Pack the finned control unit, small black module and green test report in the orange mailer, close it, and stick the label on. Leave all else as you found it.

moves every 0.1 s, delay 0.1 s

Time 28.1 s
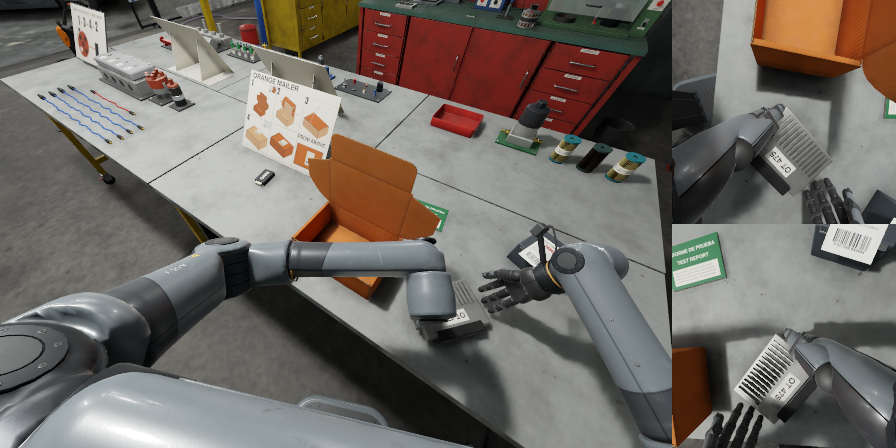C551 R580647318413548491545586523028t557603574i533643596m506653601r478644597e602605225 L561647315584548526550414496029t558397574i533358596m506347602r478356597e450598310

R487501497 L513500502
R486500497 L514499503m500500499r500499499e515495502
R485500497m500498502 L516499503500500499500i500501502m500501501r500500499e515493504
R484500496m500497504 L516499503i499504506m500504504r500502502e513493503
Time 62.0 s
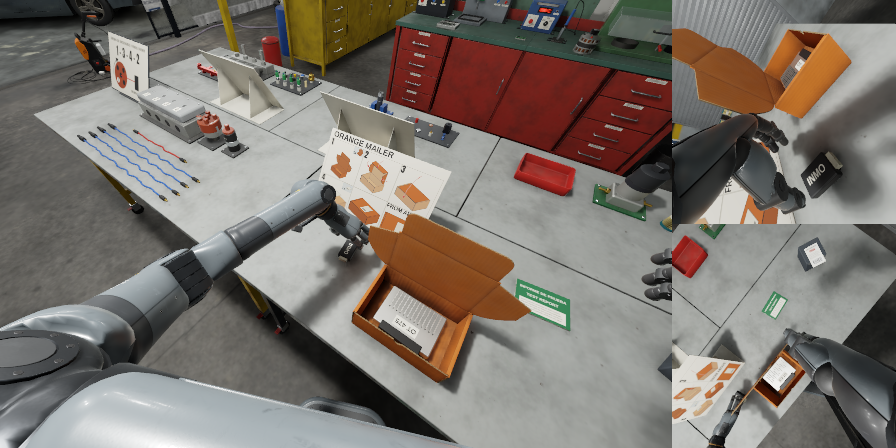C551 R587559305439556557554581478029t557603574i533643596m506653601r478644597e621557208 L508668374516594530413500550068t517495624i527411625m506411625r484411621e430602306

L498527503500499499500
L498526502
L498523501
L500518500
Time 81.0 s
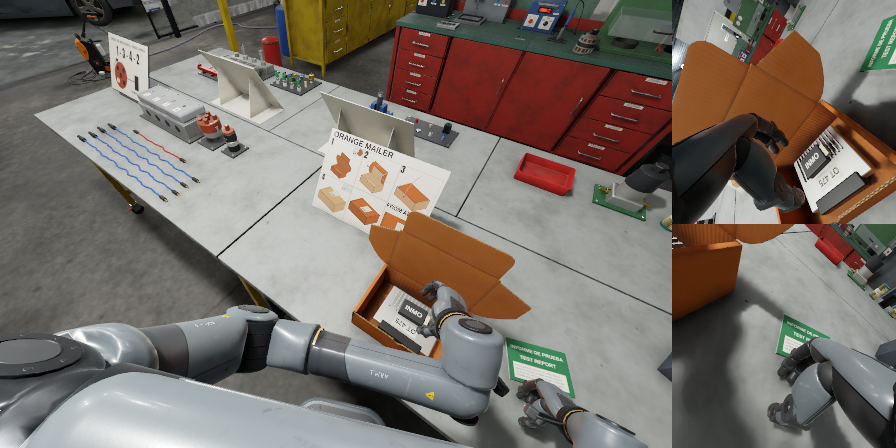C551 R606686263487598482555522580040t517518623i526575625m506575625r485575621e612568193 L550648306472594520441500419063t516493624i527414624m506414625r484414621e460615287

R484502475500501500500
R484502474
R484502474500501500500
R484502475
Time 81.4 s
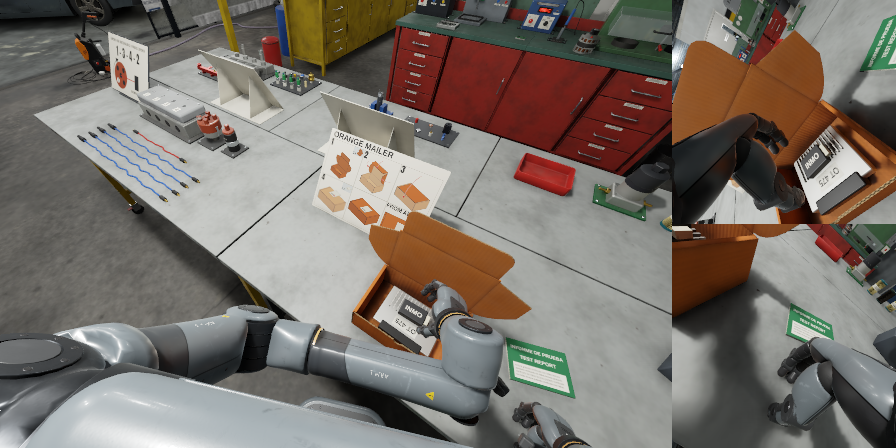C551 R599687252487598482556522580040t517518623i526575625m506575625r485575621e607568184 L550648306472594520441500419063t516493624i527414624m506414625r484414621e460615287

R486502477500501500500
R491502485
R497502494
Ri500501500
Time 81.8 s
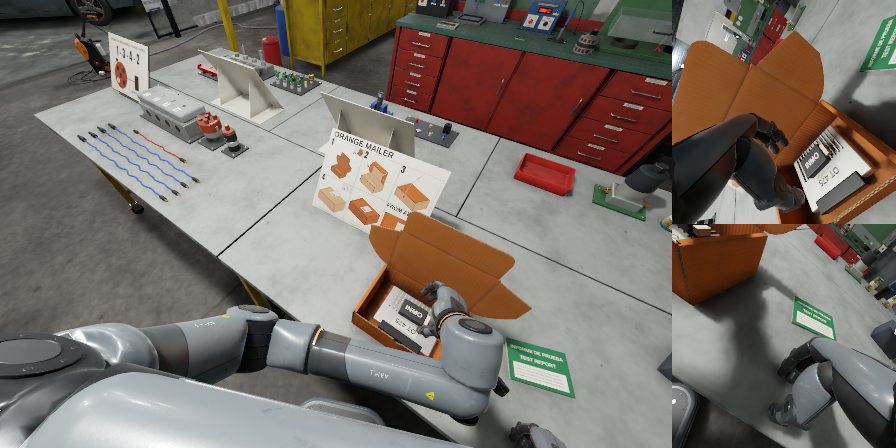C551 R594687244487598482557522579040t517518623i526575625m506575625r485575621e601567177 L550648306472594520441500419063t516493624i527414624m506414625r484414621e460615287

hold
R501499499 L498499501
R501487499 L484496507499502503500
R503473502499501499500e512474505 L468493514498503506500
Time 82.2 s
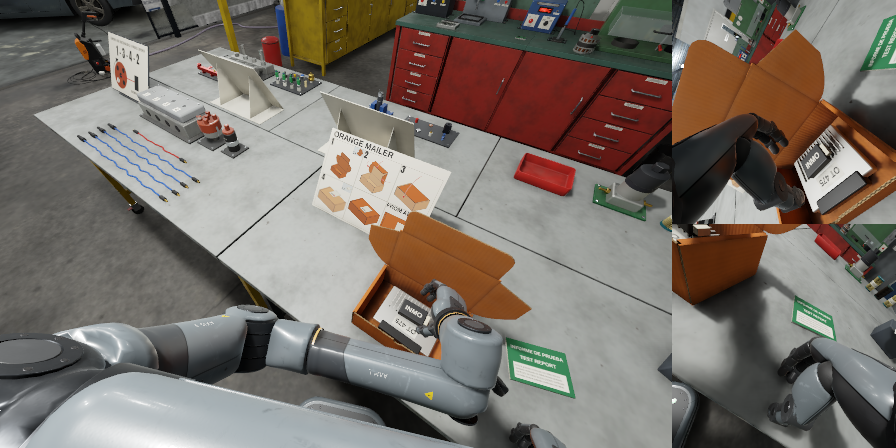C551 R594687244487598482557522579040t517518623i526575625m506575625r485575621e600567176 L550648306472594520441500419063t516493624i527414624m506414625r484414621e459615287

R511464509495504494500e522469517 L454491520497504507500e464498515
R521462518491507489500e528472529 L448489524497505508500
R529462525488508487500e529478537 L446489526497504508500
R535463529486509486500 L446490526497503508500
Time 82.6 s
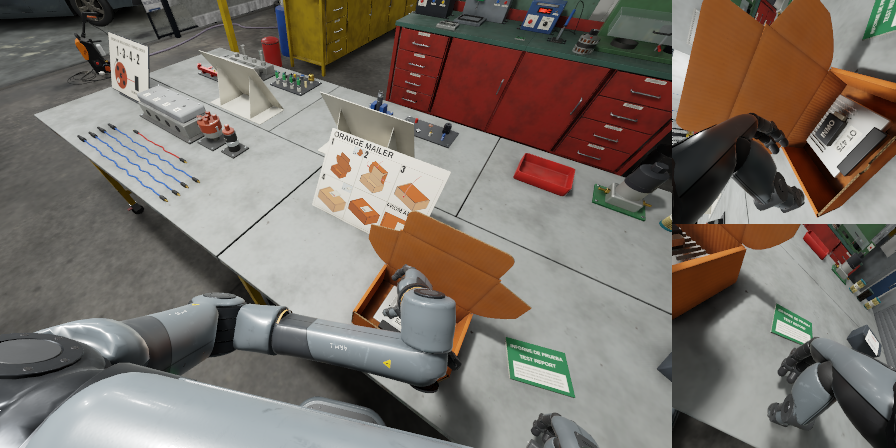C551 R602671249496597475565522573040t517518623i526575625m506575625r485575621e608555183 L529644315463591519436490424063t516493624i527414624m506414625r484414621e446614292

R534463530484509486500 L447490524497502508500
R532461530484508487500 L447489523497501508500
R529460530485507490500 L447490523497500507500
R528458532486507492500 L445490523497499506500e458484499
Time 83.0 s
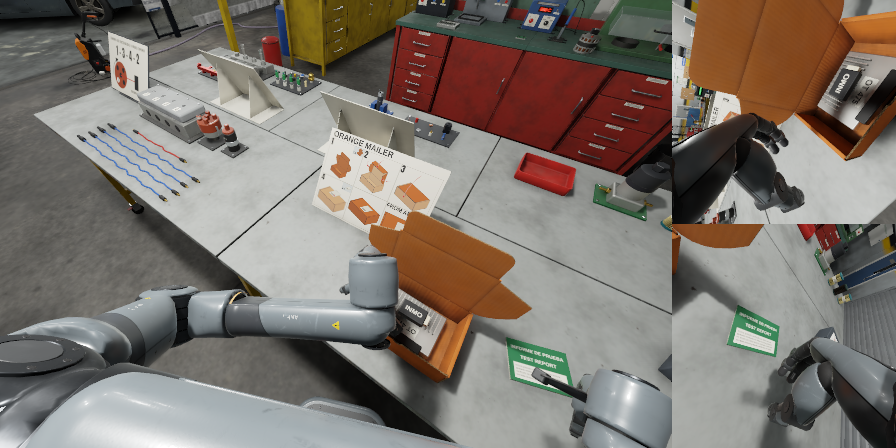C551 R616654261509589455578522559040t517518623i526575625m506575625r485575621e618550199 L506639326454588516436479426063t516493624i527414624m506414625r484414621e426610294

R526457534487506495500 L445490524498498505500e458481497
R524457534489504498500 L446490524499497504500e460481494
R522455534492502501500 L445490524499496504500e460480490
R518454534494499503500 L445489523500495503500e462478487
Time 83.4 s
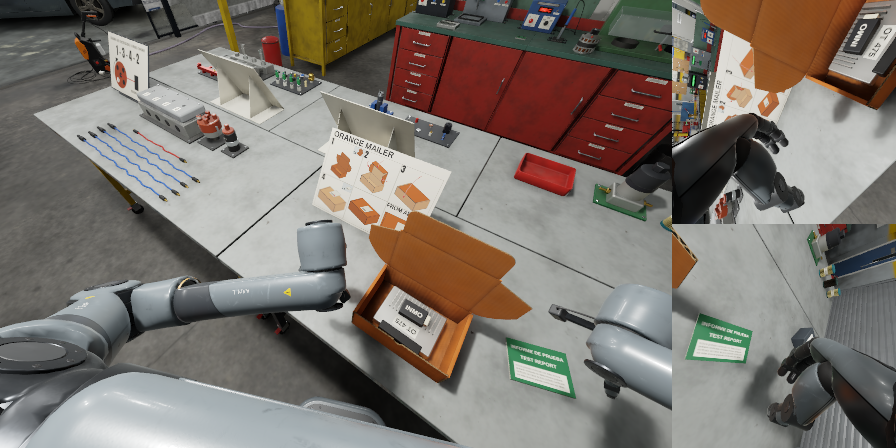C551 R626638273509580441583526549040t517518623i526575625m506575625r485575621e622547212 L485635335449585512439474425063t516493624i527414624m506414625r484414621e408603292

R514454533497496506500 L446489522501494501500e464477484
R511453533501493510500 L445489522501493500500e465476482
R506452531504488513500 L445490523502492499500e468475480
R504452529507483515500 L446489523503492498500
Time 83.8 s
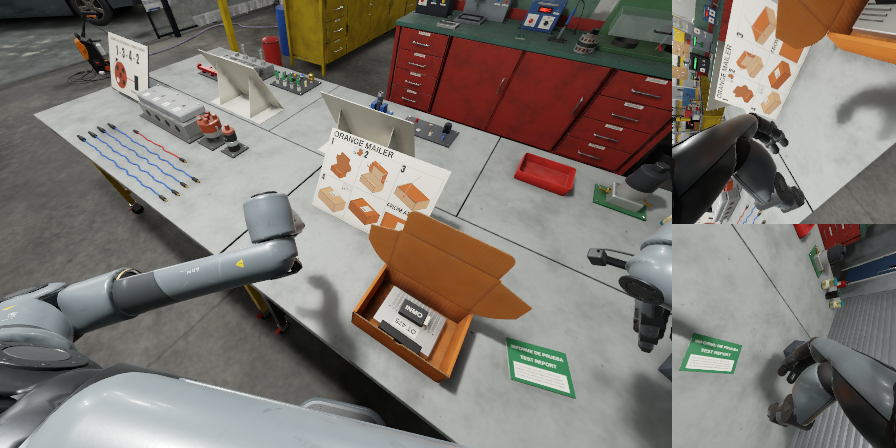C551 R633616289504579439576538553040t517518623i526575625m506575625r485575621e623543218 L459630346447584507447473420063t516493624i527414624m506414625r484414621e392593286

R502454525509480515500 L446489522504491497500
R500458520511478515500 L445489522504489496500
R498462515511477513500 L445489523505488495500
R497465511512476512500 L445490523506488493500
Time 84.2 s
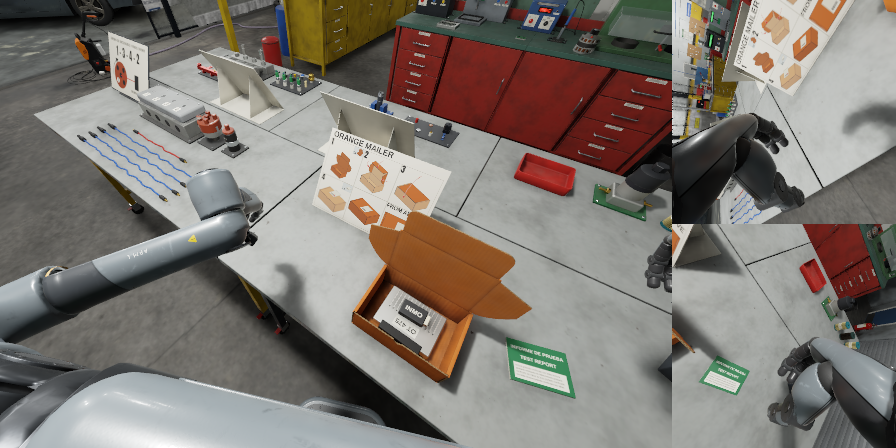C551 R633599299502586450551543575040t517518623i526575625m506575625r485575621e623550214 L438626355450587504457479412063t516493624i527414624m506414625r484414621e381582276

R495468508512475511500 L443491523507488492500
R495470505512475510500 L444491523508487491500
R495472503512475508500 L450492521508488492500
R495475501511476507500 L458494517507490493500
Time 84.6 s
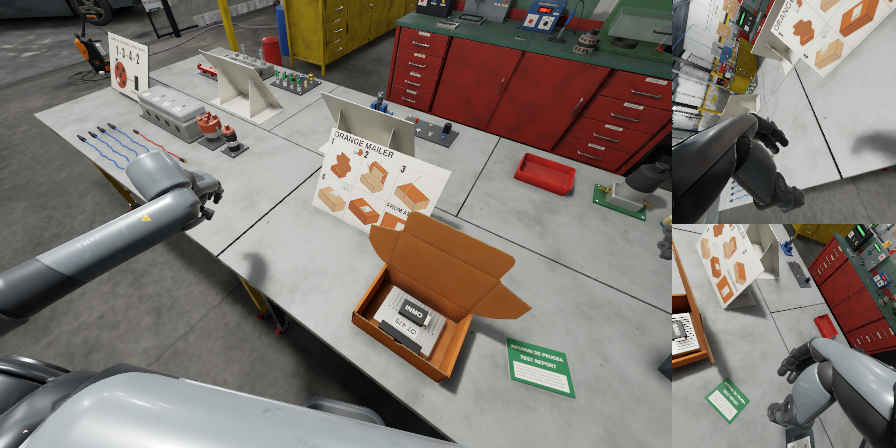C551 R631584303502595469508530595040t517518623i526575625m506575625r485575621e622560212 L412622366462592505474494404063t516493624i527414624m506414625r484414621e376577266

R498485500507485504500 L476497510504494496500
R500495500
hold
R500501501499500500500 L501500500
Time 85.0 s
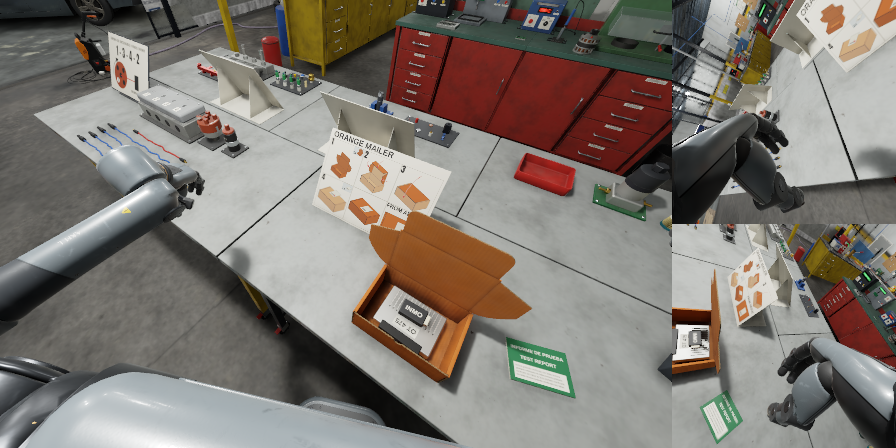C551 R630578304503598479489522597040t517518623i526575625m506575625r485575621e621565212 L403621370467594506481500402063t516493624i527414624m506414625r484414621e376578262

R500500500
hold
B497500505
B492500515
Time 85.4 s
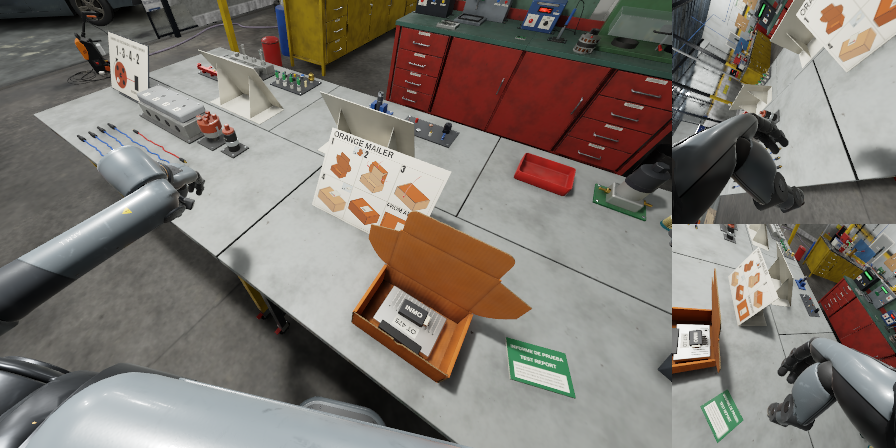C551 R630578304503597478489522597040t517518623i526575625m506575625r485575621e621564212 L403621370466594507481500402063t516493624i527414624m506414625r484414621e375578262

B486500528
R498499498 L498499497 B481499540
L497499496 B477499549
B472498558
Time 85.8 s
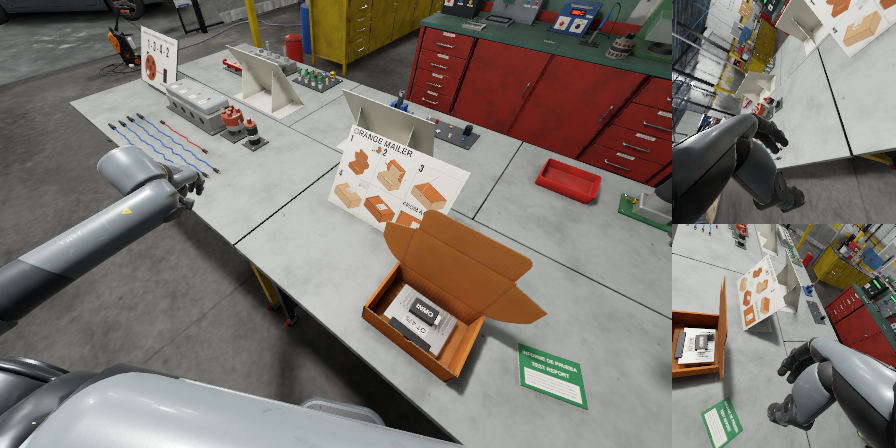C552 R630579304502597478489522597040t517518623i526575625m506575625r485575621e621564210 L403621370466594506481500402063t516493624i527414624m506414625r484414621e376578265

R499499500 B468498564
L499499498 B465498569
R500500499 B462497574
B461497578
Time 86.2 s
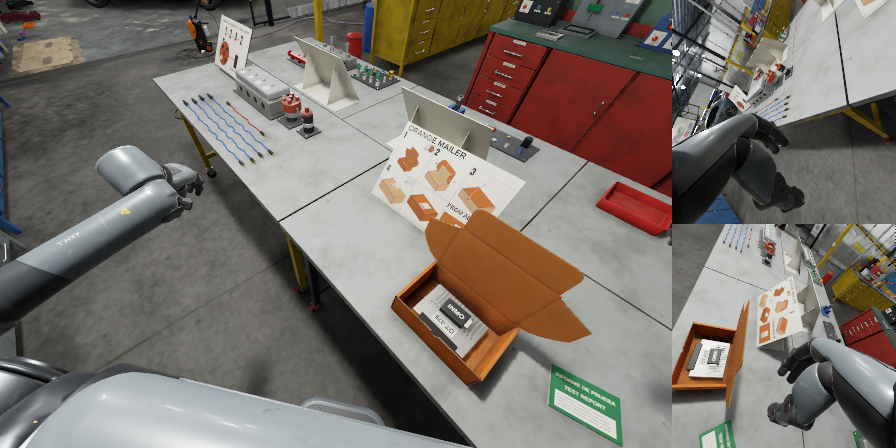C552 R630579304503597478489523597040t517518623i526575625m506575625r485575621e621564210 L403621369466594506481500402063t516493624i527414624m506414625r484414621e377578266

B460497579
B460497577
B462497576
B463497573
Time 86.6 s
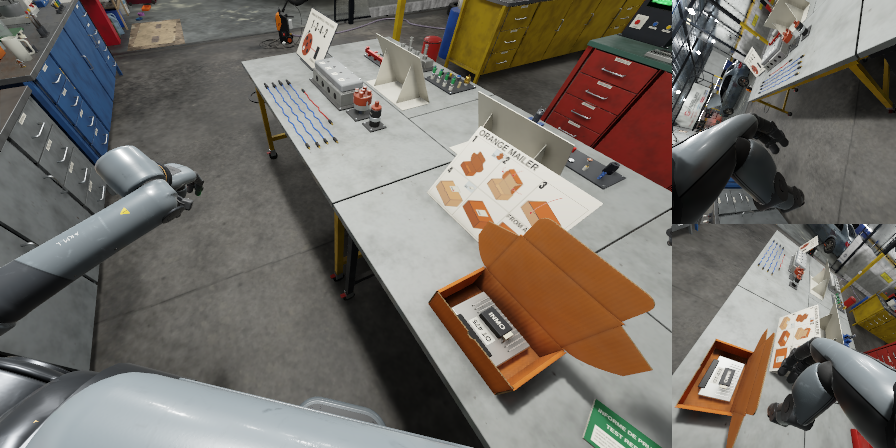C551 R630578304503597478489522597040t517518623i526575625m506575625r485575621e622564211 L403621370466594507481500402063t516493624i527414625m506414625r484414621e377578267

B466497568
B469498560
B473498552
R502501501 L502500502 B477499544
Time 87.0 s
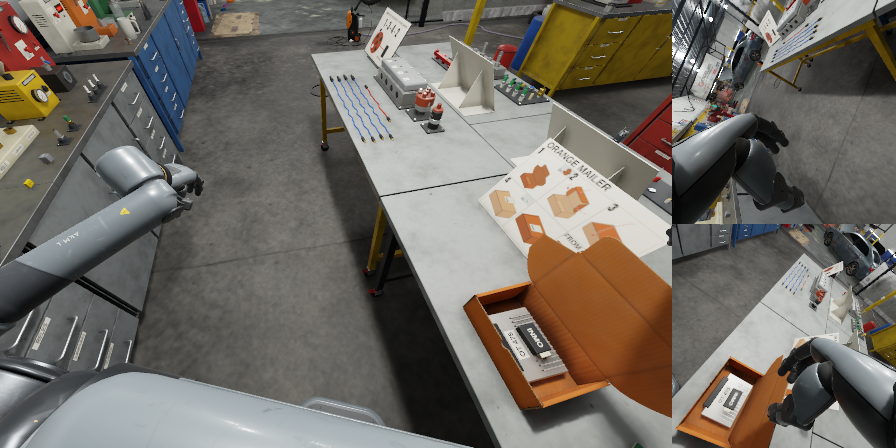C551 R630578305503597478489522597040t517518623i526575625m506575625r485575621e622564213 L403621370466594507481500402063t516493624i527414624m506414625r484414621e376578262

B482499535
R502501501 B487499524
B493499514
R502501500 L503500502 B498499504
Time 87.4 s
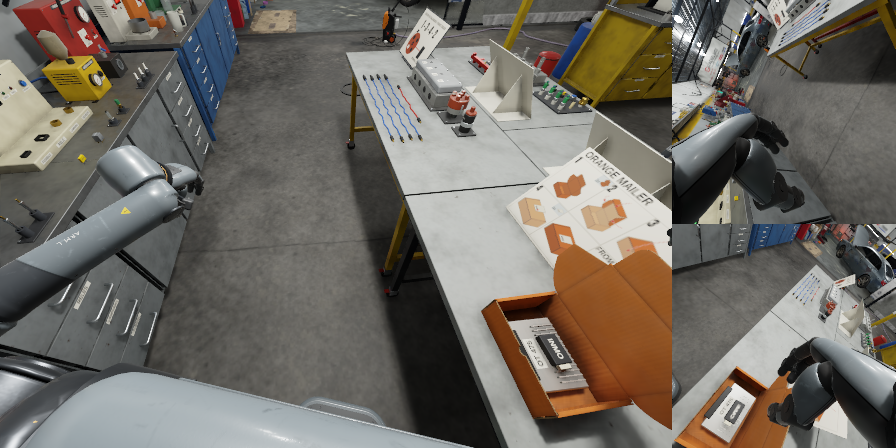C551 R630578304503597478489522597040t517518623i526575625m506575625r485575621e622564213 L403621370466594507481500402063t516493624i527414624m506414625r484414621e376578262

B500499495
B501499486
L500500500 B501499477
L500500499e499496501 B500499468
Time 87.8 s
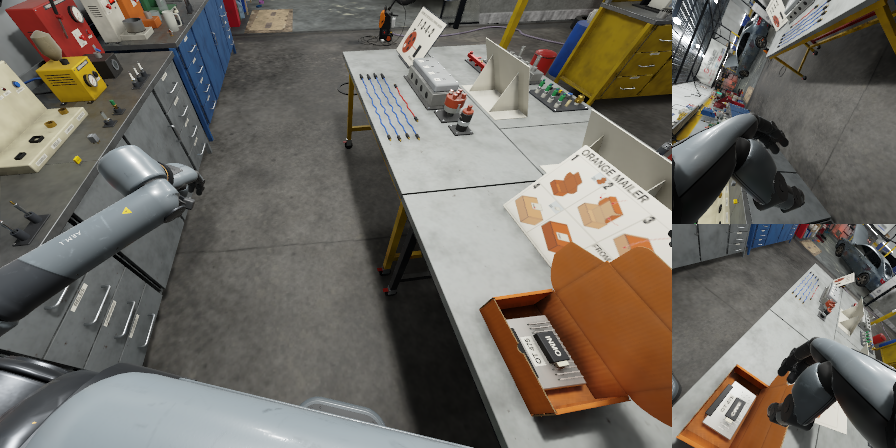C551 R630579304503597478489523597040t517518623i526575625m506575625r485575621e621564213 L403621370466594507481500402063t516493624i527414625m506414625r484414621e375578260

L501499499 B500499461
R501500498 B500499453
R501500499 L501500501 B500499447
L501500501 B500499441
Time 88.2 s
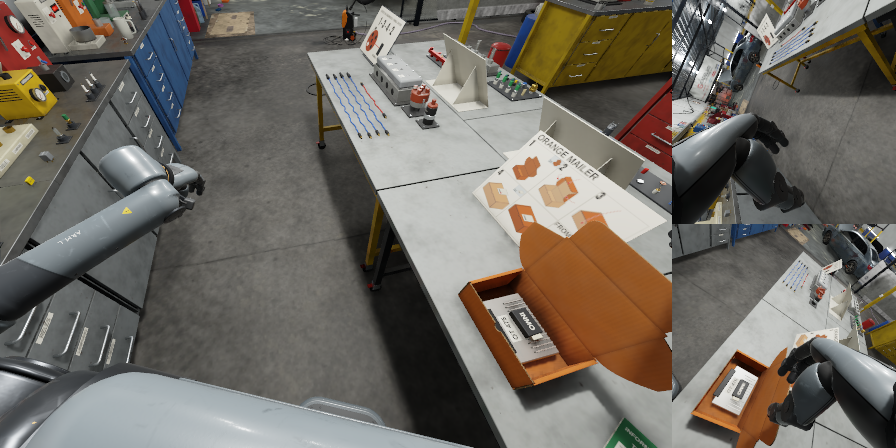C551 R630579304503597478489522597040t517518623i526575625m506575625r485575621e621564215 L404621370466594507481500402063t516493624i527414624m506414625r484414621e375577260

L501500501 B500499435
R500500499 B499499430
B499499426
B499499421
